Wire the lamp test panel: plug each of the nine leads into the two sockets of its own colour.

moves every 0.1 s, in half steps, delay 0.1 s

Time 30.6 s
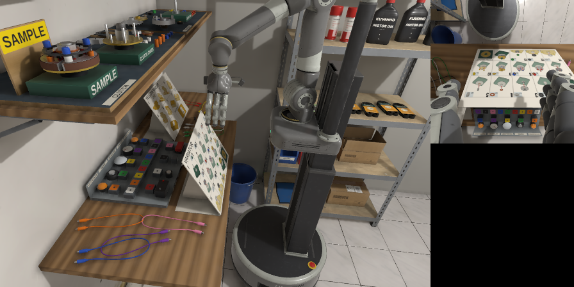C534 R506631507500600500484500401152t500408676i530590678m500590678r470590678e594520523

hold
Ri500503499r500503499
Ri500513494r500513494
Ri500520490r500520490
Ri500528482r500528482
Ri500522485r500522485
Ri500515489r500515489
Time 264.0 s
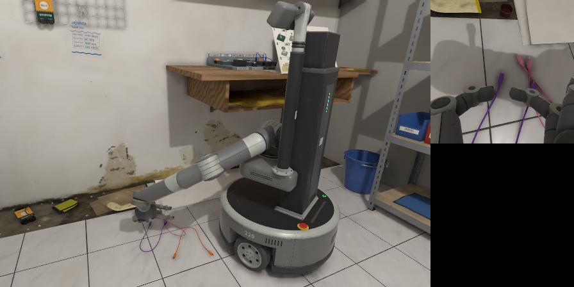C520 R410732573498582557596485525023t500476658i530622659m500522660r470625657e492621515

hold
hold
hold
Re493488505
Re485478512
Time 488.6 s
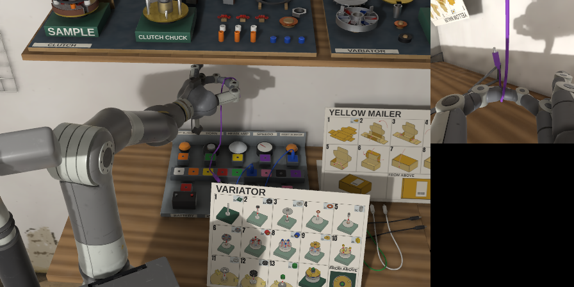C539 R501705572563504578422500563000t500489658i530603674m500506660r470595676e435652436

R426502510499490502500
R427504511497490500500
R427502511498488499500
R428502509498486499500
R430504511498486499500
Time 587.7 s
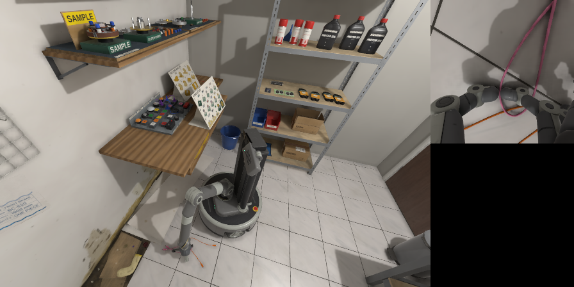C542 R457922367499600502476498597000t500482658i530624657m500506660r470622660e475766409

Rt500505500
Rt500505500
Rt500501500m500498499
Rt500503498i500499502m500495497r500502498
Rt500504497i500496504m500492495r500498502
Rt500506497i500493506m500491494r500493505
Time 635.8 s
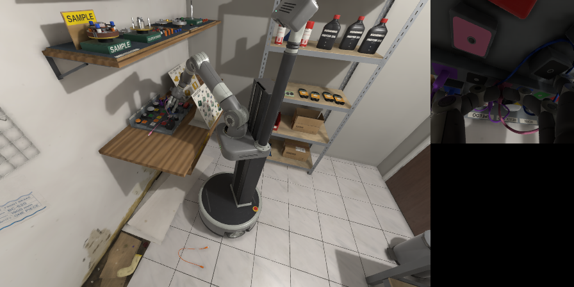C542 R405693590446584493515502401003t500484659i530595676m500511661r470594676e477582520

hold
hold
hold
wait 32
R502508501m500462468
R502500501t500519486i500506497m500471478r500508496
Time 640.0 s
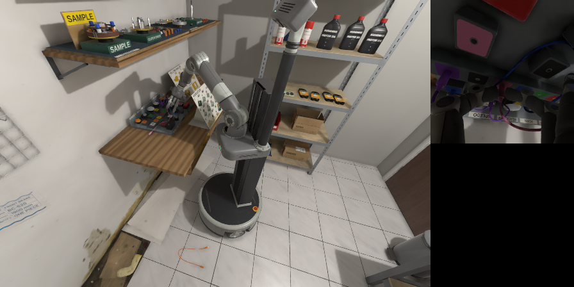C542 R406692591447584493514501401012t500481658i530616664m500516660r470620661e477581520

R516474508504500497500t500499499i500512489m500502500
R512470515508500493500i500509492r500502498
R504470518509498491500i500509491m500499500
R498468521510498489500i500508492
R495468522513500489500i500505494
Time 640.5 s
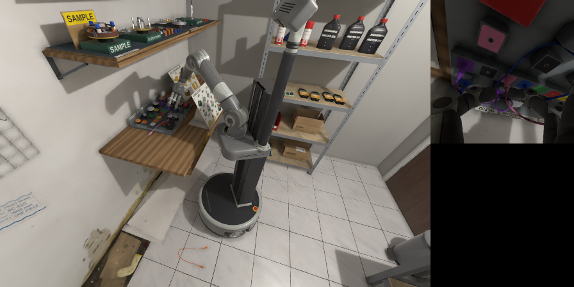C542 R409685594451587498515506401017t500479657i530625656m500519660r470624657e478578517

R494462520513500489500t500500501i500503497
R495456518512500490500i500499500
R497450514508500493500
R498446508
R499448502501500498500i500503497
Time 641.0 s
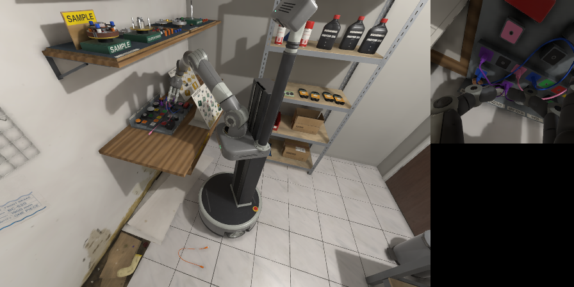C542 R408673600458591506516514402017t500479658i530622659m500519660r470624657e476576512

R500454500
R500474500
hold
hold
hold
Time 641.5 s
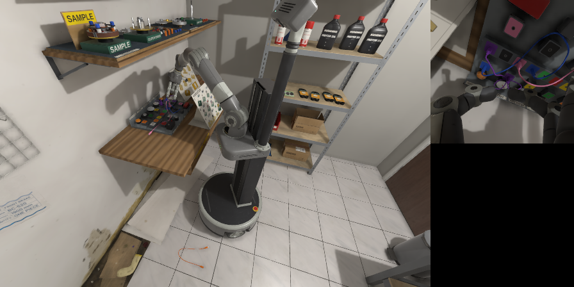C542 R408665600459591507516514402017t500479658i530622659m500519660r470624657e477573510

R503484481504488505500t500497500m500503501
R510468464506472510500
R529466450505460521500
R540478442508450529500
R526484432517442527500m500501500
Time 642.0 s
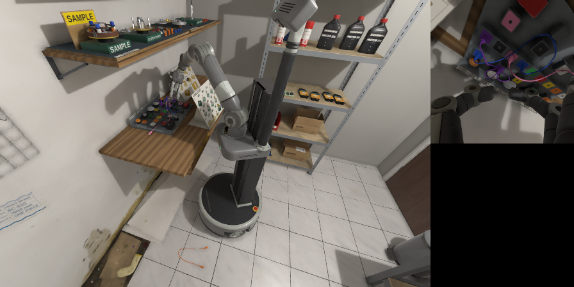C542 R411659591448585500536522409022t500476658i530623659m500521660r470624657e485566508

R507486422530436525500
R489490417541436521500
R483494421546438520500
R478496421551440515500
R474498421555442511500e534476470
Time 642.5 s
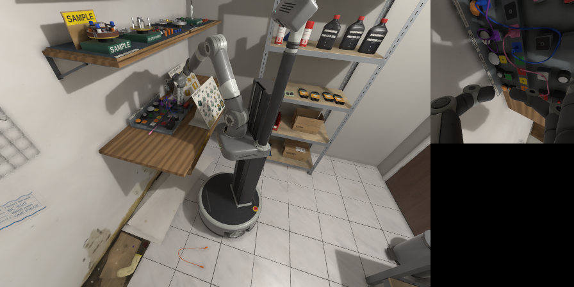C542 R411656570433574492570558458023t500476658i530623659m500522660r470624657e500555503

R472498420557442507500e527478469
R473498423558444506500
R470498419555442502500
R473498418555442499500
R474496421553440498500
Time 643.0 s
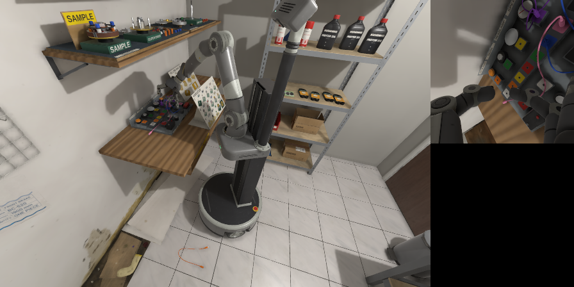C542 R403656547432573495568565535023t500476658i530623659m500522660r470624657e507549494

R477498423550436495500
R480502422546434495500
R480506422542432497500
R483514425538430500500
R486522432536428501500
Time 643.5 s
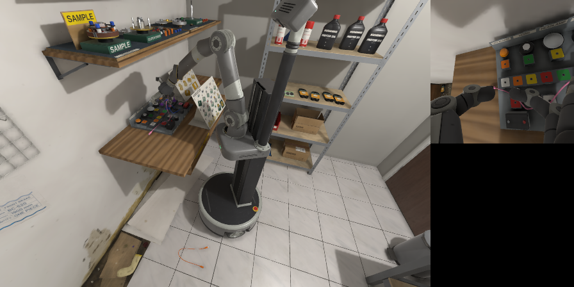C542 R398656525439578489526534590023t500476658i530623659m500522660r470624657e508547487

R488532437532428503500
R489538444530426507500
R490548454531426510500
R490556463532426512500e476526546
R492562473534428513500e473530551
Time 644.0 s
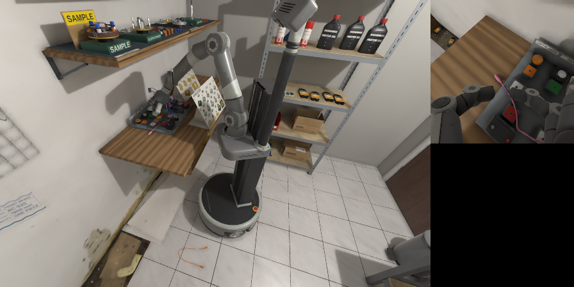C542 R395667509447581474457501590023t500476658i530623659m500522660r470624657e503550492

R490564481536432512500e470530545
R482564486545436508500
R478562491549442505500
R482564491538454504500
R491562491523470503500
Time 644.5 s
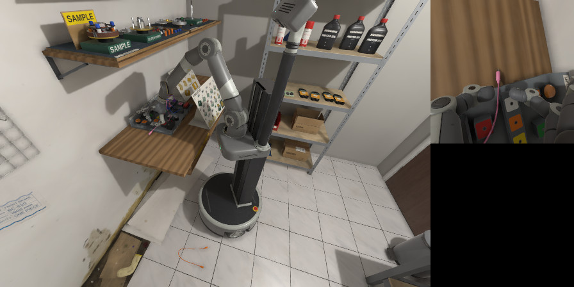C542 R390685504456587477415468542023t500476658i530623659m500522660r470624657e492558501

R498538495510484503500
R499510497
hold
hold
R491522495
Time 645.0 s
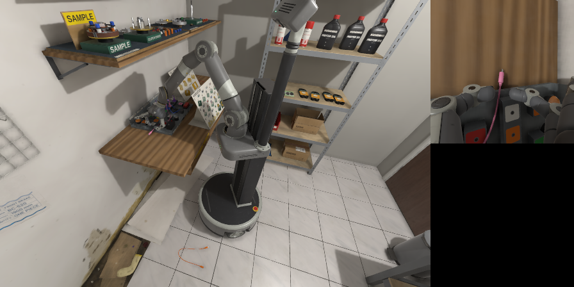C542 R390692504457588478412464530023t500476658i530623659m500522660r470624657e488562504

R482542491498498499500
R479550489
R481544490
R487530491
R491516495
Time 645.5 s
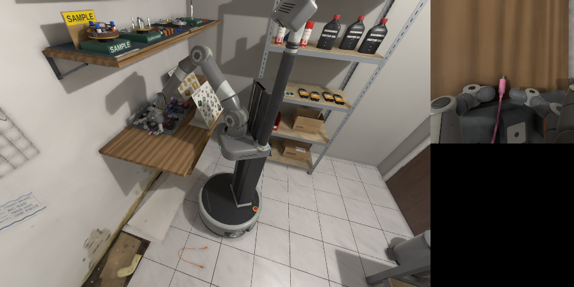C542 R385703501458588477411465530023t500476658i530623659m500522660r470624657e480570508

R496508500
hold
hold
Rt500506500i500502498m500495499
hold
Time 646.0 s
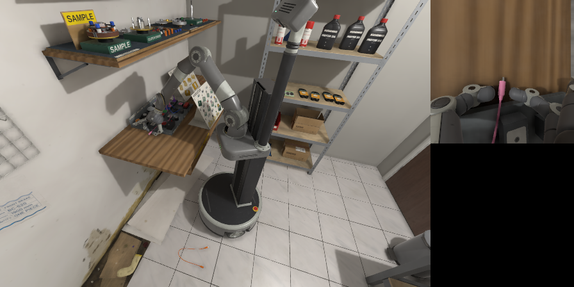C542 R385703501459588477411466530022t500476658i530622659m500522660r470624657e479570507

Rm500495500
R500506500t500504500m500495500
Rm500495500
Rt500503501m500495500
Rt500503500m500495500
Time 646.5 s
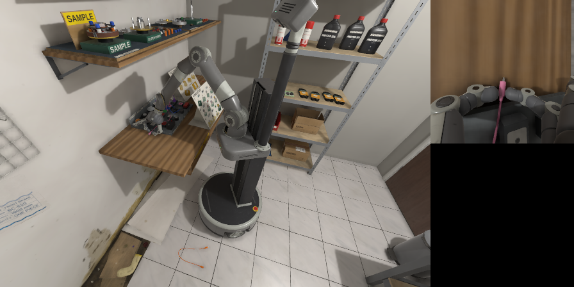C542 R385704501458588477411466530009t500482657i530621660m500514660r470624657e479570507

Rt500504500m500495500
Rt500504500m500498500
Rt500501499m500496498
Rt500506496i500499500m500487492r500494505
Rt500511492i500496503m500479486r500493506
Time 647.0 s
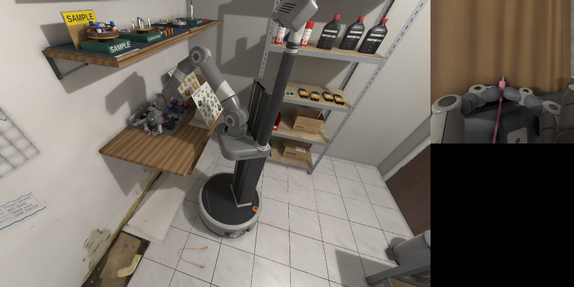C542 R385704501458588477411465530004t500484658i530621660m500512661r470624657e479570508

R500500500t500513491i500493505m500477484r500493506
R500494500t500514491i500494504m500476484r500492506
R500486500t500513493i500496503m500478486r500492506
R500480500t500510495i500498501m500483490r500492506
R500476500t500507496m500488493r500492505
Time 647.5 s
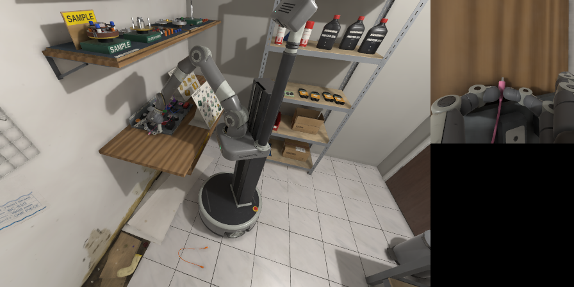C542 R384702501458588477411465530004t500484658i530607671m500512661r470613666e480569507

R500472500r500492505
R500478500i500503498r500492505
R500488500r500492505
hold
hold
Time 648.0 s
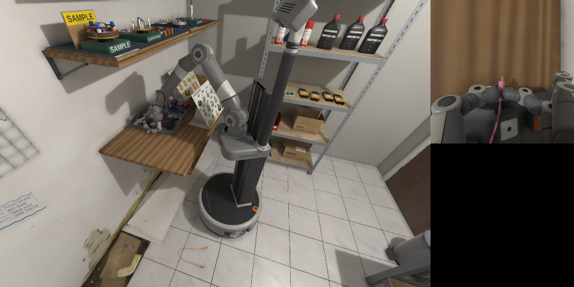C542 R384697501458588477411465530004t500484658i530604673m500511661r470600674e482566505

hold
R502476501502498501500t500509495m500486492
R503448504505498503500t500509494m500485491r500500499
R509420505510496503500t500510494
R514400503513494505500
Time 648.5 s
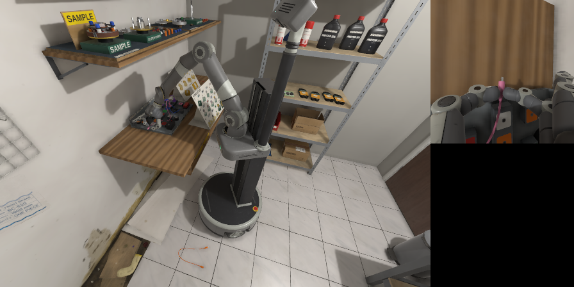C542 R385687501457588480411462527004t500484658i530604673m500511661r470598675e487560500

R515386506523492508500t500511494m500483490r500496501
R514382507533490510500t500513492m500480487
R511382508543488513500t500515491m500477485
R512384515548486516500t500516490m500475483
R522394532554484517500t500518488m500472480
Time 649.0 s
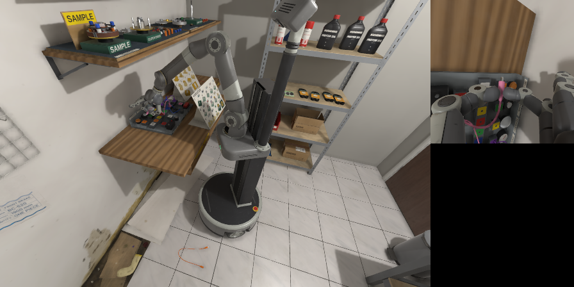C542 R389654505447584504416446502004t500484659i530604673m500511661r470595676e508545479

R530408554558482519500t500520486m500470477
R536434573558480519500
R541464582552480516500
R528486558533486510500
R515498528515492506500
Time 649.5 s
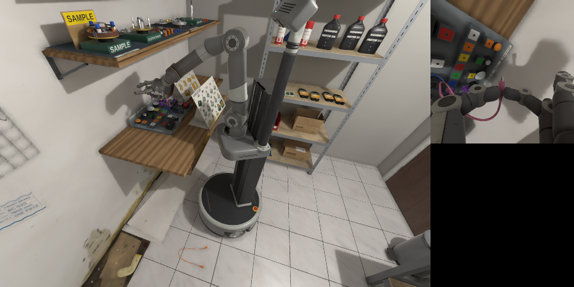C542 R397639522431566529428442462003t500484659i530604673m500511661r470595676e523541470

R506500514508496502500t500518487m500472479r500499501
R506500514504498500500t500515490i500502499m500476484r500496502
R506500514504498500500t500512492i500500499m500481488r500494503
R507502513504498500500t500510494i500501499m500485491r500496502
R506502510504498500500i500502499r500500501
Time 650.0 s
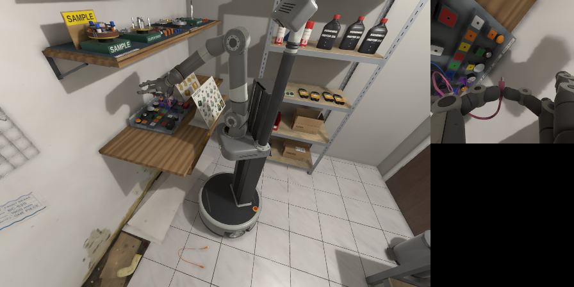C542 R399639525429564531430443457003t500484659i530604673m500511661r470591678e524541471

R504500509505496503500i500497501r500503499
R503498511505496503500i500497501e506500510
R505498512504496502500i500499501r500502499
R508500515504496500500i500497501r500502499
R509500514506496501500
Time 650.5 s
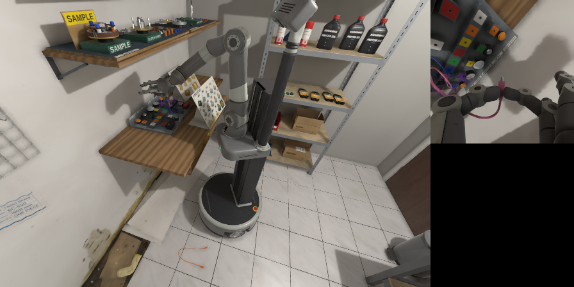C542 R400639528428561532432444453004t500484659i530604673m500511661r470593677e524541471

R507500513506496501500i500503498
R503500511505496503500
R503502508505496503500
R506500510504496500500
R506500510504498500500
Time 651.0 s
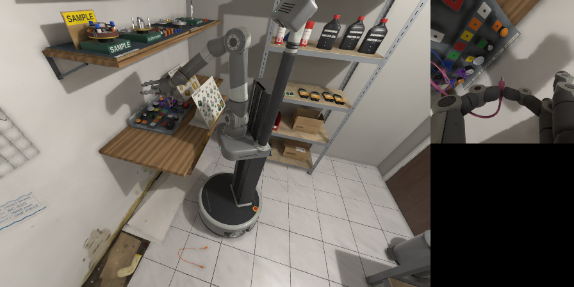C542 R401639531426559533434447447004t500484659i530605673m500511661r470594677e525541473

R513500532514490503500
R527504564529478504500
R539506590537470503500t500511493m500483490
R538504596538466500500t500513491m500480487
R533502592534466495500t500516489m500476484
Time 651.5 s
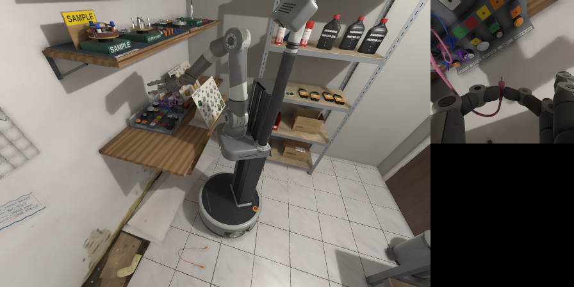C542 R407639547419549531447460425003t500484659i530605672m500511661r470594677e525542478

R528500585529468492500t500517488m500474482
R525498581523470490500t500519487m500470478
R520496578518472487500t500520486m500469477
R520496578516472483500e487516547
R521498581515472481500t500521486e477520549
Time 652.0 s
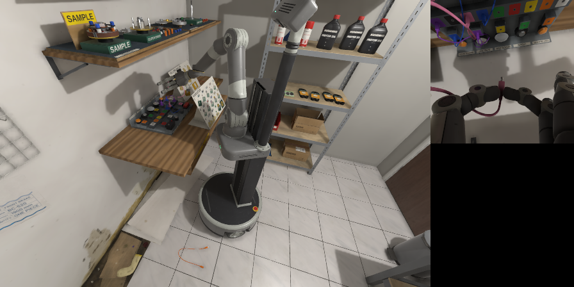C542 R415639572416552516473486405003t500484659i530605672m500511661r470594677e523547497

R519504584512470477500
R523518586509470475500
R523536582507472474500
R518560568506470471500
R516584556505468469500
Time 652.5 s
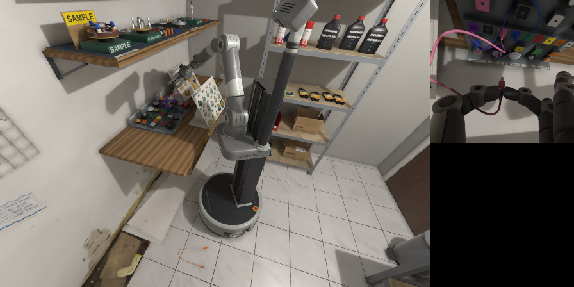C542 R420645592427568500498497400003t500484659i530605672m500511662r470594677e517555513

R519600546505464473500
R523606534504460479500
R523608525503464486500e476580571
R517608520504472488500e483574559
R512596511504484493500
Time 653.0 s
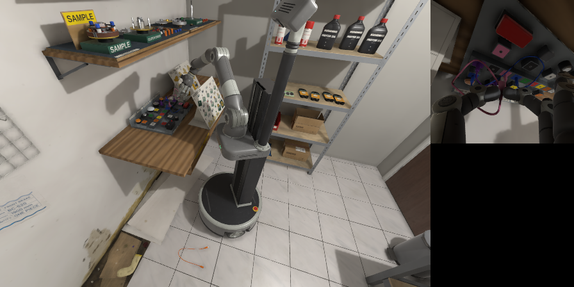C542 R426674602447582480532498405003t500484659i530605672m500511662r470594677e507576535

R504576502501494498500
R500546500
Rt500519487m500471479r500499500
Rt500516489i500502499m500475483
Rt500513492i500501499m500480487r500497501
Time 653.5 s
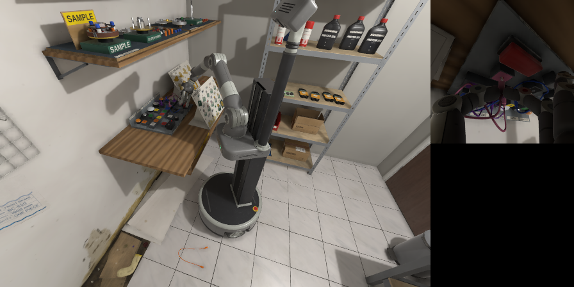C542 R427688603449583478537498407003t500484659i530605672m500511662r470593677e504586541

Rt500511493m500483489r500498501
R500500500i500501499r500500501
R494500495506494501500i500498501r500501499
R485500490512486502500
R486502493508488502500i500496502r500502499
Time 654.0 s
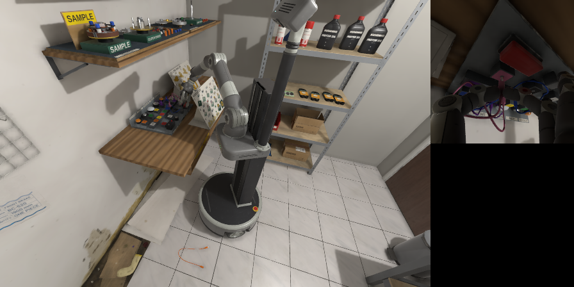C542 R426688603450584479540501408003t500484659i530605672m500511662r470592677e504585541

R495506497t500513492m500480487
R502506501t500512493i500497502m500482489r500501500
R500502500502500501500t500511493i500497501m500483489
hold
Ri500499500
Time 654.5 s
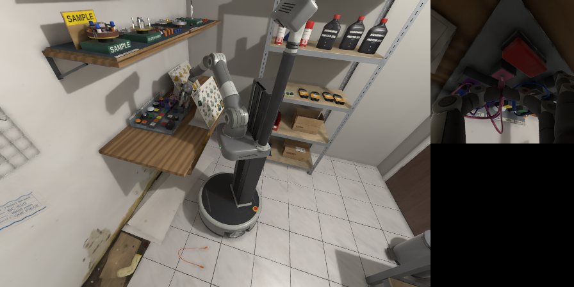C542 R424689602450584480543504410003t500484659i530599675m500511662r470594677e503585540

Ri500497501
R501500498
R502500496
R501502498i500497501
hold
R500504500
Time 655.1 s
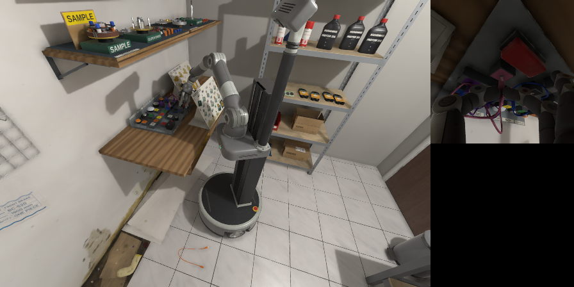C542 R425690602450584480543504410003t500484659i530596676m500511662r470594677e503585540

R501504498
R501504498
hold
hold
hold
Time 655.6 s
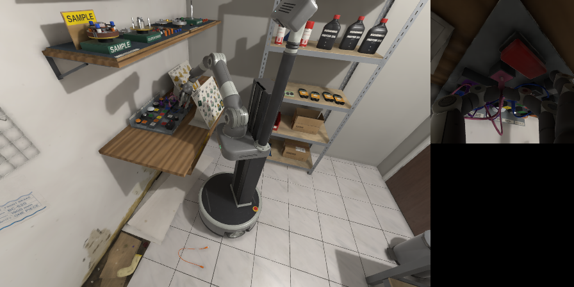C542 R425690602450584480543504410003t500484659i530594676m500511662r470594677e503585540

R501502503t500512492m500482488
Rt500514491m500479486r500501500
R500502500t500512492i500499501m500482488r500499500
Rt500514491m500479486r500499500
Rt500516490m500476484r500499500
Rt500517488i500500499m500473481r500501500
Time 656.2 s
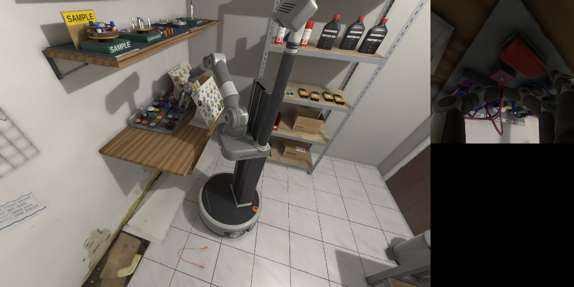C542 R424690602450584480543504410003t500484659i530594677m500511662r470594677e503585541

Rt500519487i500501499m500471479
Rt500521486m500469476
R500504500
Rt500521485
R500504500
R500506500
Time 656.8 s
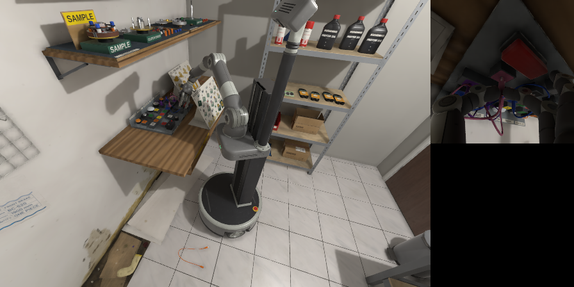C542 R424691602450584480543504410003t500485659i530594676m500511662r470594677e503585541

hold
hold
hold
R504506502498500499500
R507506504
R511508506498500499500
